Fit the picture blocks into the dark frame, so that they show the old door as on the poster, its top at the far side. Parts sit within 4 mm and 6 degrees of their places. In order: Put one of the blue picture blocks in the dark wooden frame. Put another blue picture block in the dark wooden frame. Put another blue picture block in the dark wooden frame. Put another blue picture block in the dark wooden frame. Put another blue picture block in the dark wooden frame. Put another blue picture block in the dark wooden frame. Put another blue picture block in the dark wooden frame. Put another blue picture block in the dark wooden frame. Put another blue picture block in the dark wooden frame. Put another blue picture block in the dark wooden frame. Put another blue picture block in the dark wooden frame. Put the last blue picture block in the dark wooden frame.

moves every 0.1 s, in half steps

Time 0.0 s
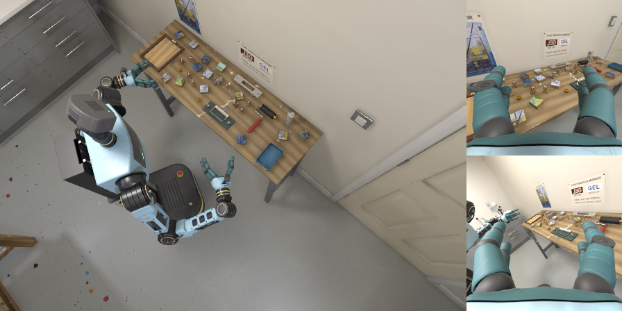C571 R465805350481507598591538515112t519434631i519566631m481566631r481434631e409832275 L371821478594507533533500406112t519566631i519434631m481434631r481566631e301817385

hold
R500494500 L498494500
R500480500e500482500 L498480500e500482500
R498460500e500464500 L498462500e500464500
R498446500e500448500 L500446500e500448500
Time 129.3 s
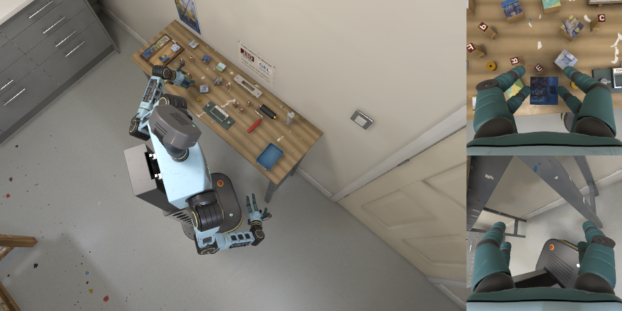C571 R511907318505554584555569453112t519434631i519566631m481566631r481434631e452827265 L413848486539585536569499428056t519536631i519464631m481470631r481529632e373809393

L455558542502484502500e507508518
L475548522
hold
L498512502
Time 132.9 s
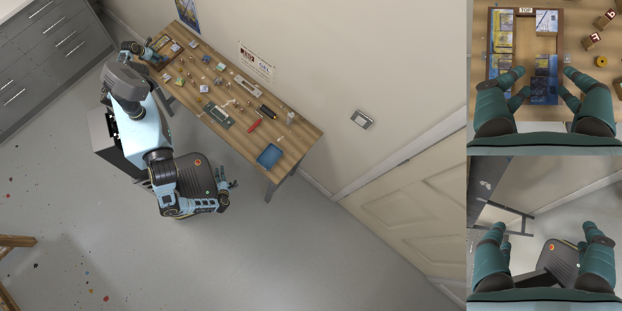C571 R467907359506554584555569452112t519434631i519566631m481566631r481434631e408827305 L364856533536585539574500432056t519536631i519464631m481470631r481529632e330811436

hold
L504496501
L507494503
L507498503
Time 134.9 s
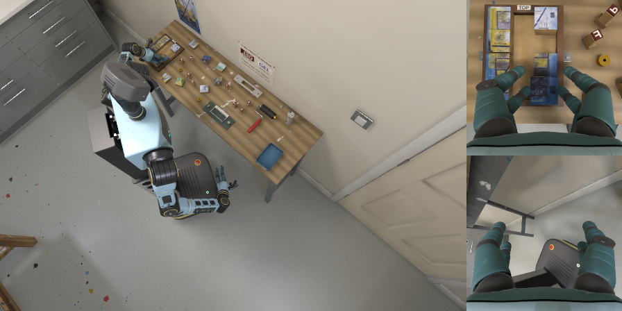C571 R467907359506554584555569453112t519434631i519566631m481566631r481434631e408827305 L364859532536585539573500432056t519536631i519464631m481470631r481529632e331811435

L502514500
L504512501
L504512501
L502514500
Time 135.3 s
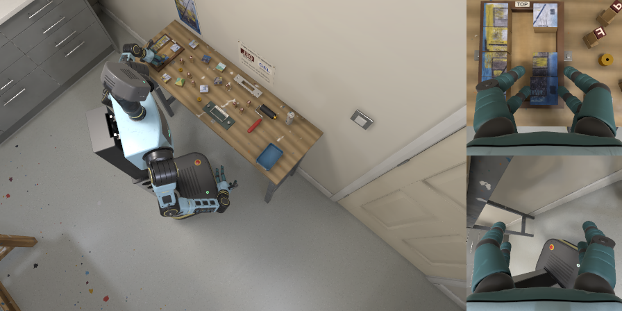C571 R467907359506554584555569452112t519434631i519566631m481566631r481434631e408827305 L364861532536585539573500432056t519536631i519464631m481470631r481529632e332812436

L500518500
L500520500
L500516498
L501510496
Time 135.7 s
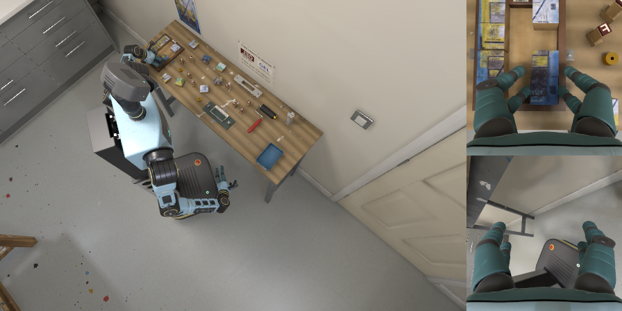C571 R467907359506554584555569452112t519434631i519566631m481566631r481434631e408827305 L364864533536585539573500432056t519536631i519464631m481470631r481529632e332813436

L501504494
L501500494
hold
hold
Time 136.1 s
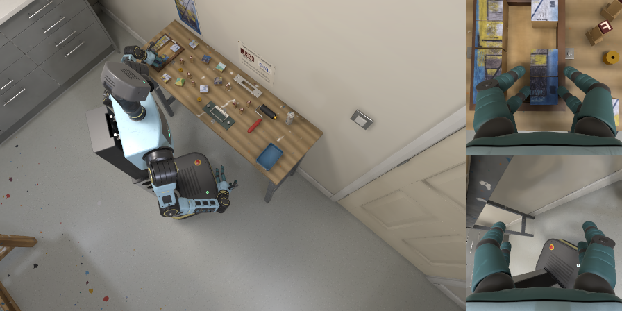C571 R467907359506554584555569452112t519434631i519566631m481566631r481434631e408827305 L365865532536585539573500432056t519536631i519464631m481470631r481529632e333813435

hold
hold
hold
hold
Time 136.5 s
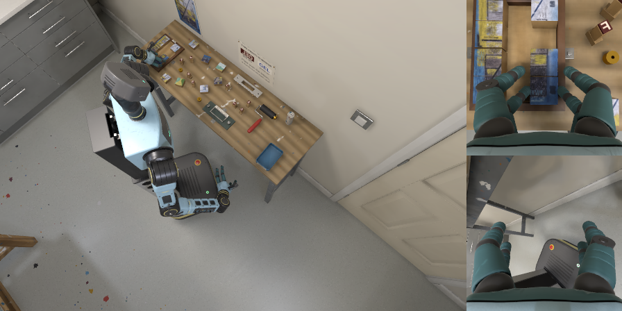C571 R467907359506554584555569452112t519434631i519566631m481566631r481434631e408827305 L365865532536585539573500432056t519536631i519464631m481470631r481529632e333813435

hold
L500492498
L500482498
L500470498
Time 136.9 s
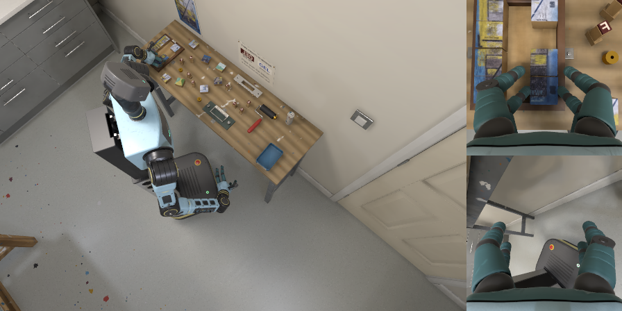C571 R467907359506554584555569452112t519434631i519566631m481566631r481434631e408827305 L365864532536585539573500432056t519536631i519464631m481470631r481529632e332813435

L500462498
L500462500
L500466500
L502476500
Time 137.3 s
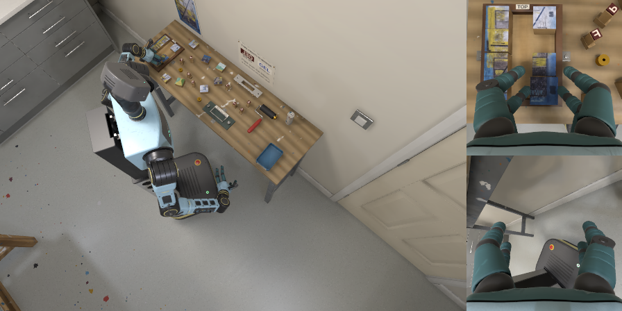C571 R467907359506554584555569453112t519434631i519566631m481566631r481434631e408827305 L364858532536585539573501432056t519536631i519464631m481470631r481529632e331811435

L500486500498500500500
L500494500496500501500
L500500502495500505500
L500504502493500507500
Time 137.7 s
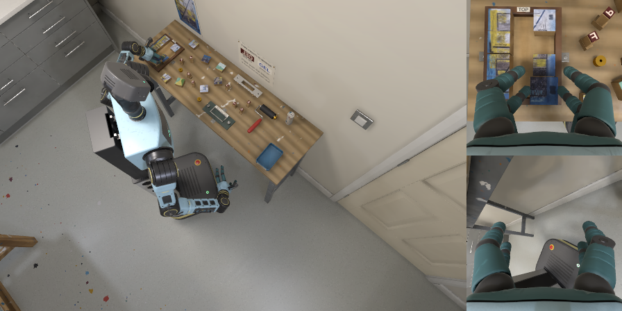C571 R467907359506554584555569453112t519434631i519566631m481566631r481434631e408827305 L364857532535586538573500432056t519536631i519464631m481470631r481529632e330811436

L500506502492500509500
L500506500
hold
hold
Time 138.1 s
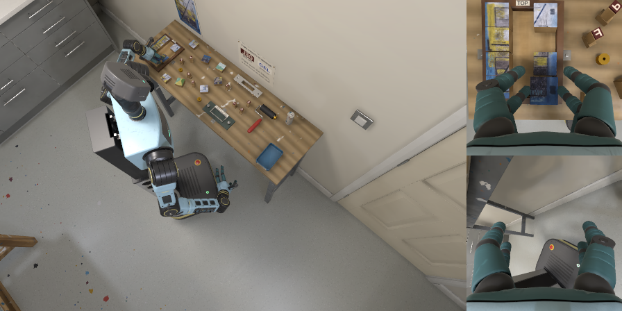C571 R467907359506554584555569452112t519434631i519566631m481566631r481434631e408827305 L364858532532588535573500432056t519536631i519464631m481470631r481529632e330810438

hold
hold
hold
hold
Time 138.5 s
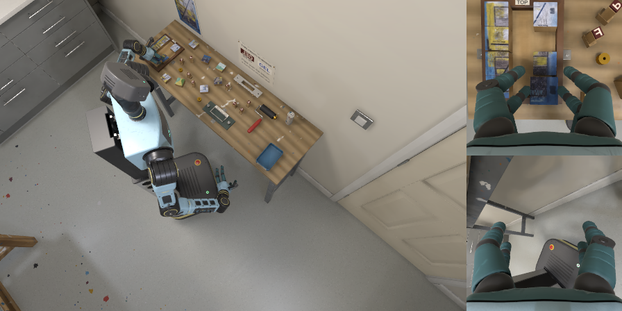C571 R467907359506554584555569453112t519434631i519566631m481566631r481434631e408827305 L364858532532588535573500432056t519536631i519464631m481470631r481529632e330810438

L504500503491498506500
L507502505483498513500
L509506508480500519500
L509510508480500519500
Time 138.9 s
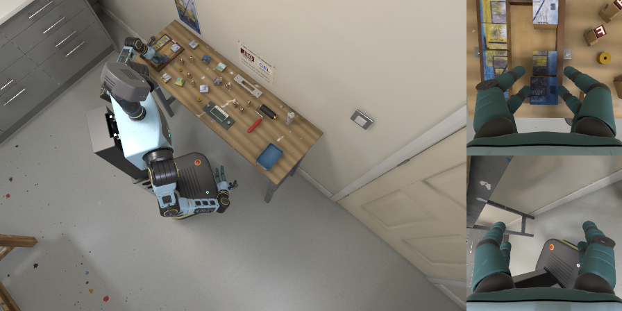C571 R467907359506554584555569453112t519434631i519566631m481566631r481434631e408827305 L365858533527592529574500432056t519536631i519464631m481470631r481529632e330810443

L505512505
L504510503
hold
L502502500
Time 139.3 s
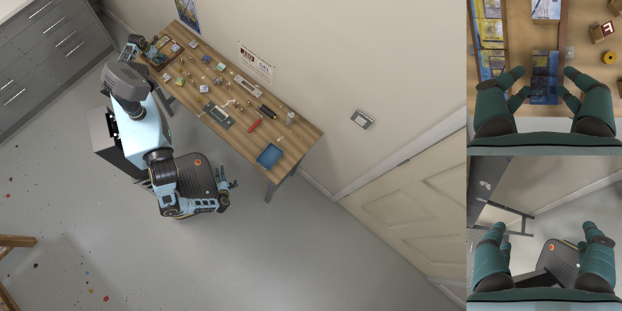C571 R467907359506554584555569452112t519434631i519566631m481566631r481434631e408827305 L365860534523594524574499432056t519536631i519464631m481470631r481529632e330809447

hold
L504498503
hold
hold
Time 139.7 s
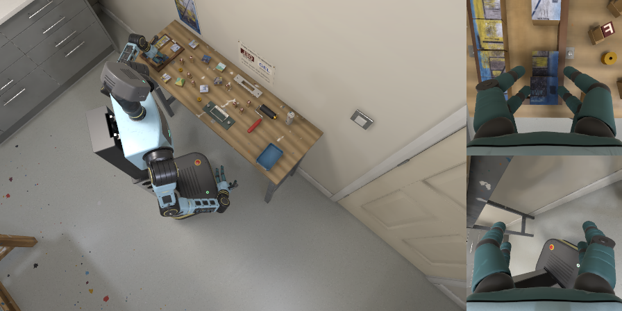C571 R467907359506554584555569452112t519434631i519566631m481566631r481434631e408827305 L366860534522594524574500432056t519536631i519464631m481470631r481529632e330809448

L498496498
L497492495
L495488493507500493500
L494486491515500485500
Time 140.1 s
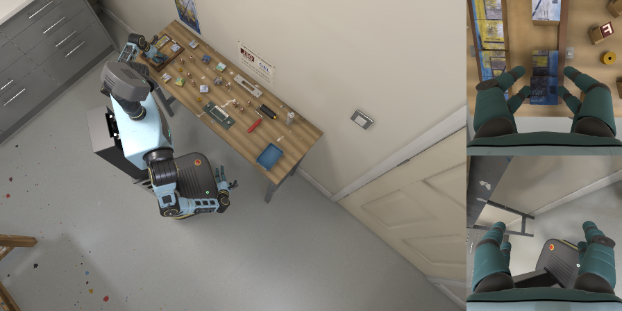C571 R467907359506554584555569452112t519434631i519566631m481566631r481434631e408827305 L365860534523594524574500432056t519536631i519464631m481470631r481529632e330809447

L494488491520500479500
L494490491522500482500
L495496493515500487500
hold
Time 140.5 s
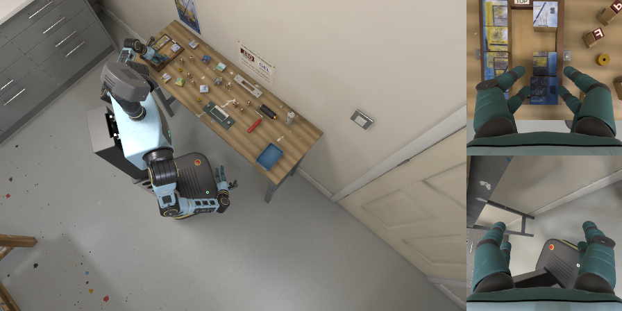C571 R467907359506554584555569453112t519434631i519566631m481566631r481434631e408827305 L365858533532589534573500432056t519536631i519464631m481470631r481529632e330811439

hold
hold
hold
hold
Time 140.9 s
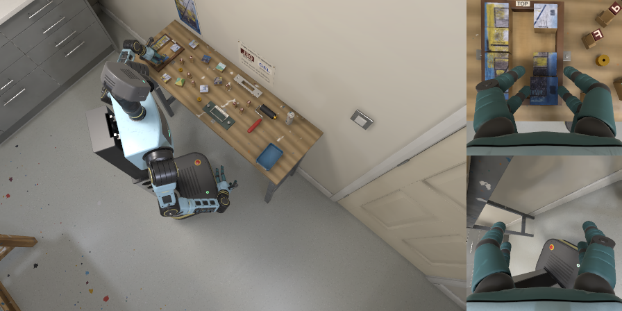C571 R467907359506554584555569452112t519434631i519566631m481566631r481434631e408827305 L365858533533588535574499432056t519536631i519464631m481470631r481529632e331811439

hold
hold
hold
L500504498502500500500
